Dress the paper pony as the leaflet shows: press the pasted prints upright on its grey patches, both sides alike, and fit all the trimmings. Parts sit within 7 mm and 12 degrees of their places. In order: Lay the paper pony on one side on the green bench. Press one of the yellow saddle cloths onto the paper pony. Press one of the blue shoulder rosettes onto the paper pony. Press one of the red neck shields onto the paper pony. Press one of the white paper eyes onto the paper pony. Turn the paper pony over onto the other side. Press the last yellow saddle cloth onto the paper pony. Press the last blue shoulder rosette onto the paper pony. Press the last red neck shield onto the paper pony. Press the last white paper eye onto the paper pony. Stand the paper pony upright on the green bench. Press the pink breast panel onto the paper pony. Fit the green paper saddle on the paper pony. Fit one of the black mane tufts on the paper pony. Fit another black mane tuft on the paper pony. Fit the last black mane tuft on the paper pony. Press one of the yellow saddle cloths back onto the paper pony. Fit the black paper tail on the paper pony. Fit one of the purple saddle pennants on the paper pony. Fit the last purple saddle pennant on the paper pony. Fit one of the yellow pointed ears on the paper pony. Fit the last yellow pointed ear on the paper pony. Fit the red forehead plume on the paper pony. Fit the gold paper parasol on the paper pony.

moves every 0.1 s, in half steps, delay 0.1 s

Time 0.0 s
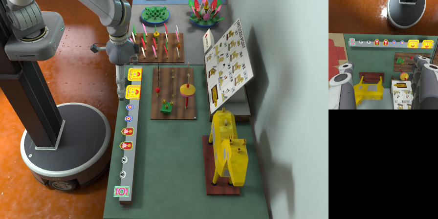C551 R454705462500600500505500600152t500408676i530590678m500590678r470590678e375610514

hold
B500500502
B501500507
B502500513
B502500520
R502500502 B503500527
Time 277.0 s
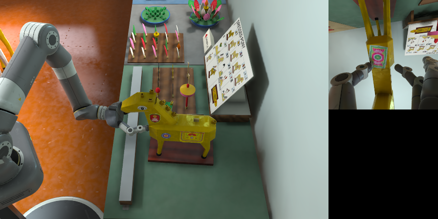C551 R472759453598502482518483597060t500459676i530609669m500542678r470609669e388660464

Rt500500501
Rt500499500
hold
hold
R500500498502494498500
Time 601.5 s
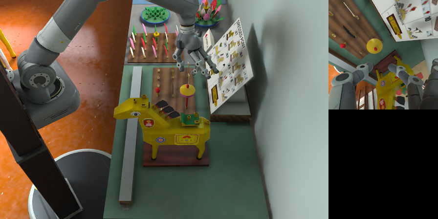C551 R519741509507595469576475441040t500461676i530625657m500524678r470625657e441625488

R477574555508466500500t500502499m500498499
R474580551510466500500t500504499i500497502m500492498r500498502
R474584545514466501500t500504500i500499500m500499500r500501500
R470588537516466501500t500505499i500499500m500496499r500499501
R467590529518468501500t500510497i500496503m500489496r500496504
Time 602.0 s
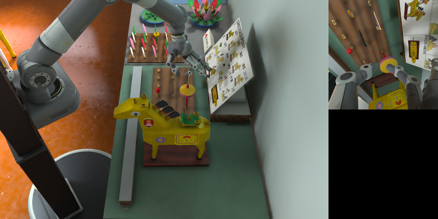C551 R513762525515597479592479468024t500471676i530623658m500518677r470624657e444631493

R467590525520470501500t500501500i500502499m500502500r500499500e529526481
R467584521520472501500t500501501i500501500m500506502r500502498
R471572513518476501500i500503498
R476558509516482501500
R482544505514488501500
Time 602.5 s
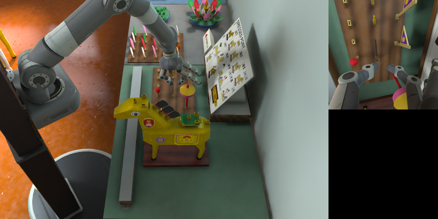C551 R505785532517599498598483492022t500475676i530624657m500520678r470624658e451638491

R490526502508492500500
hold
R498502500
hold
hold
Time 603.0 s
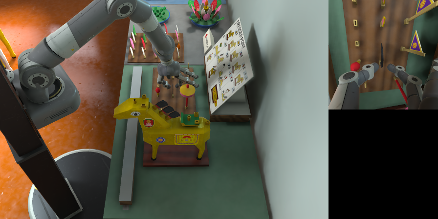C551 R502792533516599505599484498022t500476676i530625657m500521678r470624657e454641489

R502518498
R500534498
R500538498
R500530498
R500516500502500500500
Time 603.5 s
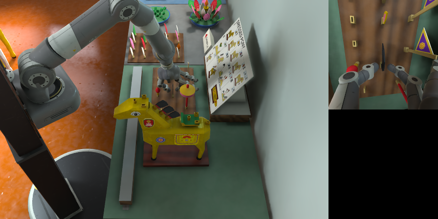C551 R502799532516599505599484498022t500476676i530625657m500521678r470624657e455645491

hold
hold
hold
Rt500505500m500495500
hold
Rt500505500m500495500
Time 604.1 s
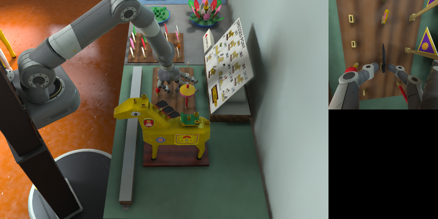C551 R502800533516599506599484497021t500476676i530625657m500521678r470624657e456647492

Rt500505500m500495500
Rt500505500m500495500
Rt500505500m500495500
Rt500505500m500495500
Rt500505500m500495500
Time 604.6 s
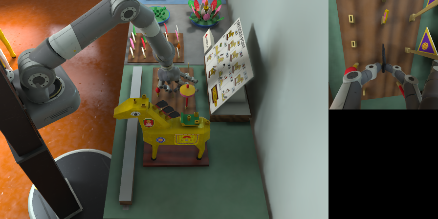C551 R502800533516599506599484497006t500484676i530625657m500513678r470624657e456647492

Rt500505500m500495500
Rt500501500m500498499
Rt500507496i500497502m500487493r500497503
Rt500515493i500494505m500476487r500493506
Rt500520489i500493506m500469482r500493506
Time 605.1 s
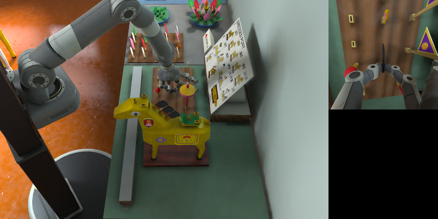C551 R502800533516599506599484497000t500487676i530624658m500509678r470624657e456647492

Rt500519490i500492506m500471483r500492506
R500492500i500492506m500470483r500492506
R500480500i500492506r500492506
R500462500i500492505r500492505
R500446500i500492505r500492505
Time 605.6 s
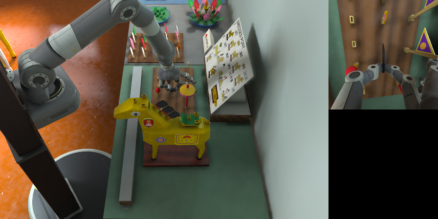C551 R502798533516599506599484497000t500489675i530613666m500508677r470612667e456645491

R502428494498508500500i500492505r500493504
R505410482496518500500i500492505r500492504e469442471
R507398474496524500500i500492504e464436464
R510396466496528502500i500495502r500494503e457438468
R510398464496528504500i500497501r500494503e457444470
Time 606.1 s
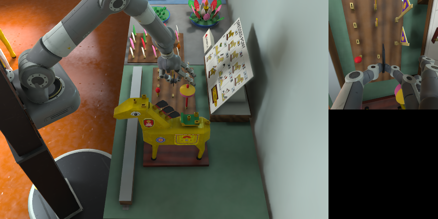C551 R503777529517598503598483487000t500489675i530600674m500508677r470600674e448631484

R512400462496528504500i500497501e459450472
R516400457494530504500e461456474
R518404451492532504500
R520406449494532506500
R523408445494530508500
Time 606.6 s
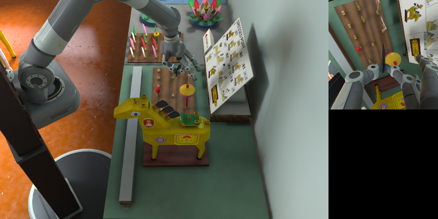C551 R507749518515599494591484461000t500489675i530595676m500508677r470595676e436617477

R525412437492532510500
R529418435492532510500
R531424429492532510500
R536430424489534512500
R540438416489534514500
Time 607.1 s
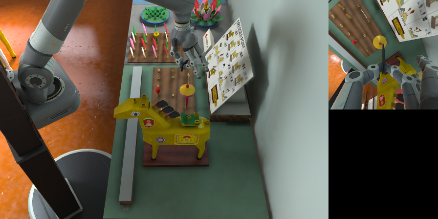C551 R514726501505599485576487437000t500489675i530595676m500508677r470595677e431612472

R542448414491534514500e537526484
R544460408491534514500
R548474404491536516500
R550490404491536516500
R552506404491534514500
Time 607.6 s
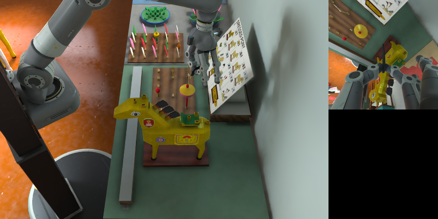C551 R525712477487597479553489416000t500489675i530595676m500508677r470595677e442620468

R552524404491534512500
R550542408494534510500
R548562420494534508500
R545578430494532504500
R536582448496528500500
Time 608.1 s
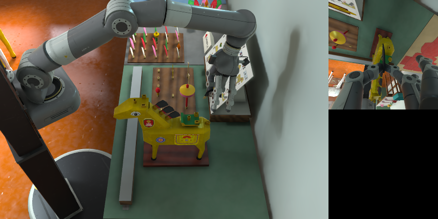C551 R538720453470593481525488404000t500489675i530595676m500508677r470595677e461644463

R526578461496524496500
R515566477496516494500
R502552490498508496500
R496532498
R498512498
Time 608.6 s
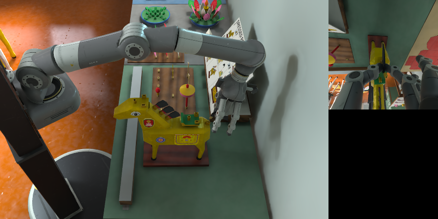C551 R544739444468593484506485401000t500489675i530595676m500508677r470595677e468661458

R500502500
hold
hold
R500500498500500498500
R500504498500502498500
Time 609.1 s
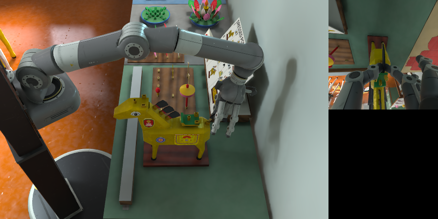C551 R544740444468593484506485401000t500489675i530595676m500508677r470595677e468660458

R498508498
R496512500
R494512500e496492490
R494510500e496492490
R494510498
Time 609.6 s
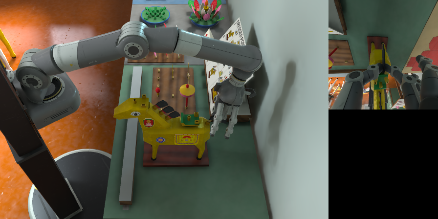C551 R543743444469594484505485401000t500489675i530595676m500508677r470595677e468659457

R494512500
R494514502
R494512500
hold
hold
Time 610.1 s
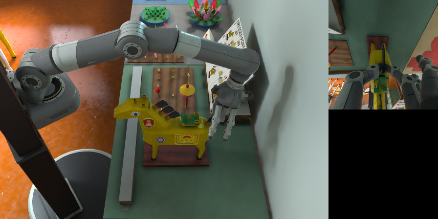C551 R542746443469594484505485401000t500489675i530595676m500508677r470595677e467657456

hold
Rt500510496m500484493
Rt500499500m500499500
Rt500498500m500501500
Rt500497500m500502500
Rt500497500m500503500
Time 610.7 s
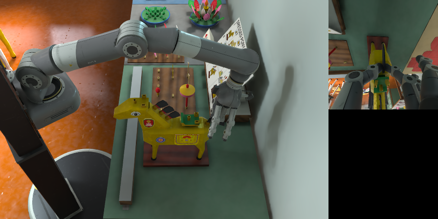C551 R542746443469594485505485401000t500487675i530595676m500510678r470595677e467657456

Rt500492500i500508496m500509500r500509496
R500500500t500490500i500516491m500511500r500517491
Ri500517490r500521487
Ri500516490r500518487
Ri500512491r500512491
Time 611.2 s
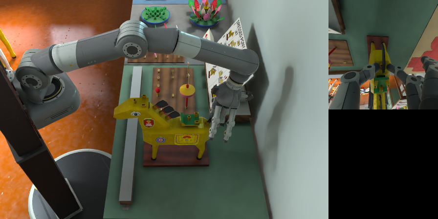C551 R541746443469594484505485401019t500478675i530608669m500520678r470610669e467657456

R506486502i500510492r500509493
R516462503502498500500i500507494
R513450523502492498500i500505496r500502498
R497452556502480494500r500501499
R484456585502470490500t500500501
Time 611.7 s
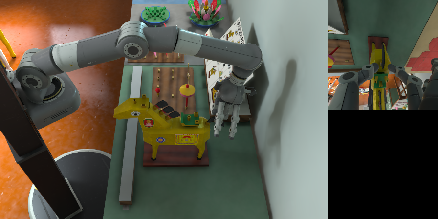C551 R544740445470594485507486401023t500476675i530623658m500522678r470624658e467657457

R478460597502466490500r500503497
R478468597502466490500
R479476599502466490500
R479482601502464490500
R479486601504464490500e467458525
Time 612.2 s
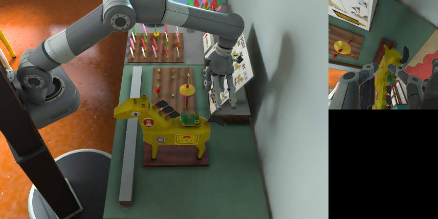C551 R539730470485597480536486408023t500476676i530624657m500522678r470623659e456636468

R481494599504466492500
R482504595504466492500
R480516597504464492500
R482522593504464492500
R482530587502466494500
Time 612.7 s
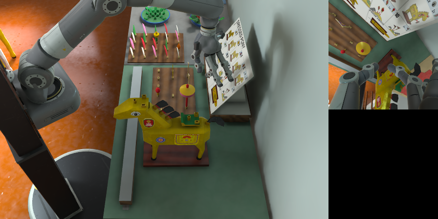C551 R534730498500598480564485425023t500476676i530624657m500522678r470622659e448628476

R484540585502466494500
R484550581504464494500
R483558575504464494500e507512514
R485564569504464494500
R487572565504464494500
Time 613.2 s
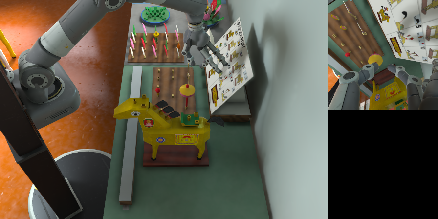C551 R529742521511598484585483450023t500476676i530624657m500522678r470622659e448630483

R485578561504464494500
R487582557504464494500
R488586551504466494500
R488590547502466496500
R490586540502470496500
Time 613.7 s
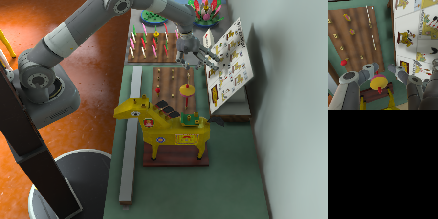C551 R525764538519598492596480481023t500476676i530624657m500522678r470622659e452639490

R493578526502478496500e520542511
R495564512502486496500
R500548504502494498500
R500530502
R500514498
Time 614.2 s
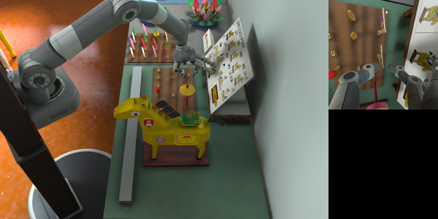C551 R523783545522597497597478499023t500476676i530624657m500522678r470622659e457650494

hold
hold
hold
Rt500506500m500495500r500502498
hold
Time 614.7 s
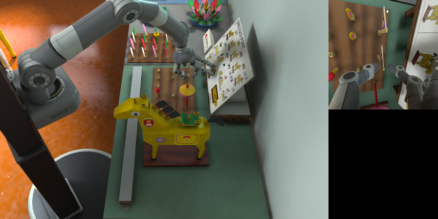C551 R523785545522597497597477499023t500476676i530624657m500522678r470622659e457651495

Rt500506500m500495500
Rt500506500m500495500r500503497
Rt500506500m500495500
Rt500506500m500495500
Rt500506500m500495500
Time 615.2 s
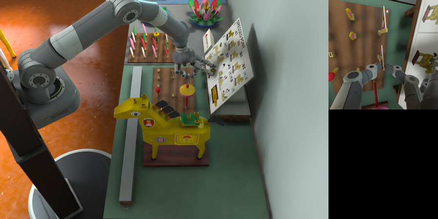C551 R524785544522597497597477499006t500485676i530624657m500514678r470621660e457651495

Rt500506500m500495500
R500492500t500504498m500495498
R500480500t500510495i500495504m500483492r500501499
R500462500t500517491i500493506m500472485r500497503
R502446500t500520490i500492506m500470483r500493505
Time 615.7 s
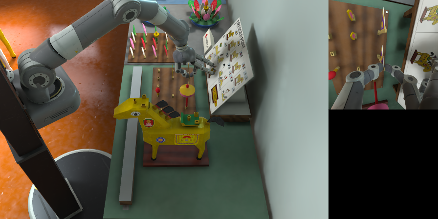C551 R523782544522597497597477499000t500489676i530622659m500511678r470620661e456649494

R505434484504508500500t500520490i500492506m500470484r500492506
R510422462508522498500i500492506r500492506
R515414443510530496500i500492505m500470484r500492505
R515414435510532496500i500492505r500494504
R513418431510534496500i500492505e470442445
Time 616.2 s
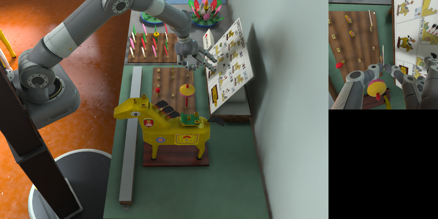C551 R526762535525597499595476481000t500490675i530610668m500510677r470608670e451636487

R513420431510536498500i500492505r500495503
R511422426510536498500i500492504r500496502
R511424424510534500500i500492504
R510424422510534500500i500493503r500497501
R508428420510536500500r500496502
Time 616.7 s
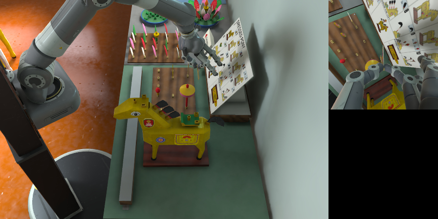C551 R529740516527596501583477449000t500490675i530598674m500510677r470602673e441621473

R506432418510536502500
R504434414508536504500i500499501r500496502
R504438410508534506500
R500444408508534506500
R498450406508534506500
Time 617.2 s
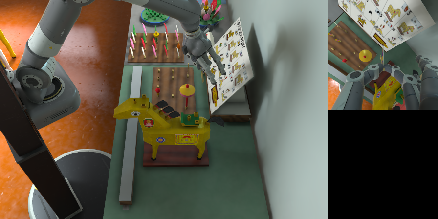C551 R531722492525597501561485422000t500490675i530595676m500510677r470597675e431611462

R496456402510534508500r500498501e482488461
R495464398510534510500
R493472394509534512500
R491480395509532514500
R489486395509532514500
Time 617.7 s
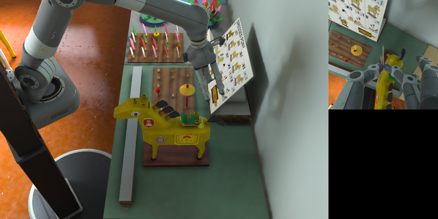C551 R529711464516599503533497406000t500490675i530595676m500510677r470596676e426608453

R487496393509530516500
R487502393511528517500
R487508399509526514500
R488512413509522514500
R489520439508516510500e518522465
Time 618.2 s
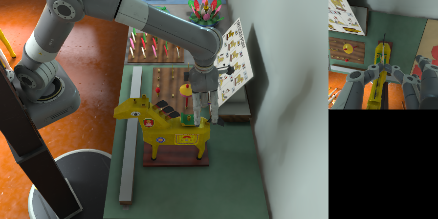C551 R525711436504599510506509401000t500490675i530595676m500510677r470596676e429611443

R493528470504510506500e513516477
R496524490
hold
hold
hold
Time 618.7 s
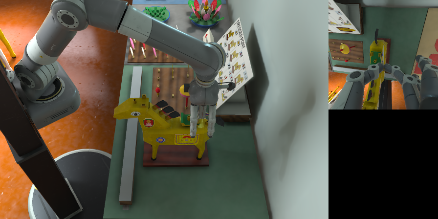C551 R524716430500599512499512401000t500490675i530595676m500510677r470596676e432615438

R500500500
hold
R502502504500500502500
R502506504
R500512506
R498516506
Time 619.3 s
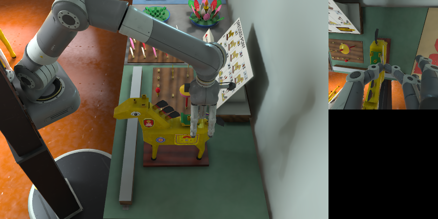C551 R524717430500599512499512401000t500490675i530595676m500510677r470596676e433615438

R500516506
R502516504
R500518504
R498514504
hold
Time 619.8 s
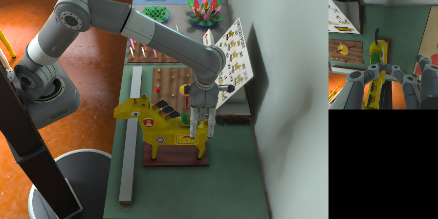C551 R524721432499599512499512401000t500490675i530595676m500510677r470596676e434616438

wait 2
Rt500515493m500477489
Rt500505498m500492497
Rt500499500m500501500
Rt500498500m500502500
Rt500497500m500502500
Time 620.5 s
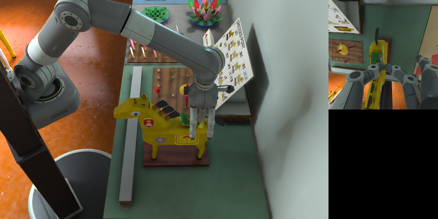C551 R524722432500599512499512401001t500488676i530595676m500512678r470596676e434616438

Rt500496500m500503500
Rt500487500i500515492m500510500r500514492
Rt500489500i500517491m500508500r500517490
Rt500492500i500517490r500516490
Ri500516489r500516489
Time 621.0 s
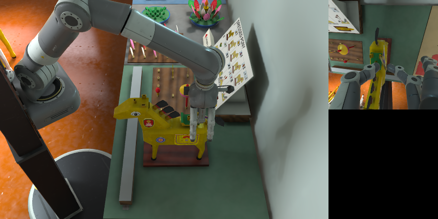C551 R524722432499599512499512401020t500478676i530608669m500521678r470608669e434616438

R500494500i500513490r500513490
R500472496i500509492r500509492
R500452500500496498500i500505496
R502456540496486494500r500503497
R502472584492478490500r500503497
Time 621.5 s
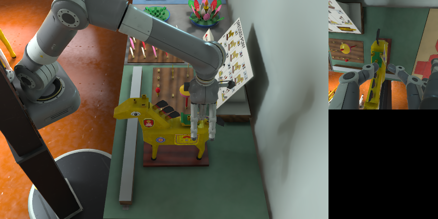C551 R524715432501599512502512401023t500476676i530624657m500522678r470619662e432614439

R501486608490474490500r500503497
R501490610490474490500r500503497
R501494608492474490500r500503497e486486535
R499500610492474492500e493490532
R497506610490474494500e498496534
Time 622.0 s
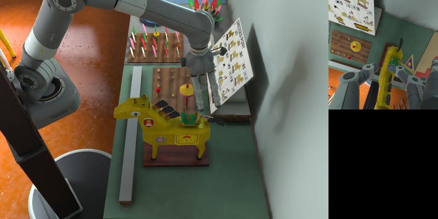C551 R525712461508600505527503404023t500476676i530624657m500522678r470616664e427609450

R499510608490474496500r500506495
R497518606492472496500r500506495
R497524606492472498500
R495530604492474500500r500505496
R497536604492472498500r500505496
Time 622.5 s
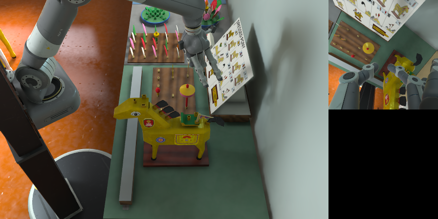C551 R524717491511599499551493414023t500476676i530624657m500522678r470618663e429610460

R497544600492472498500r500505496
R498546596492472500500r500504496
R498552594492472500500
R498558592492472500500r500503497
R498562588494470500500r500505496e538544544
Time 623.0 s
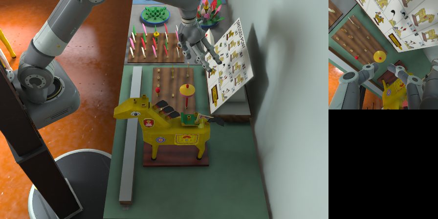C551 R523730518512599494572487432023t500476676i530624657m500522678r470621660e438617473

R498566586494468500500e536546542
R500568580496470498500r500503497
R500570582496470498500
R500572580496468496500
R500576578496466496500
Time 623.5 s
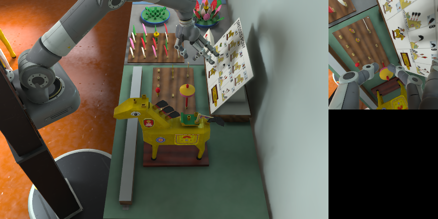C551 R523748541515599492588483456023t500476676i530624657m500522678r470625656e447631487

R503576574498466496500
R505576572498466496500
R505578572500466494500
R505578568500468494500
R504574552500474496500e515564529
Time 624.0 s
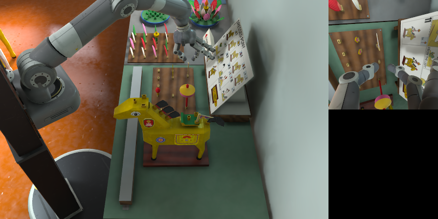C551 R523770561520598495597480487023t500476676i530624657m500522678r470625656e453649501

R504568534500482496500e513556519
R503554516502490496500
R502538506
R502518500
R500506498
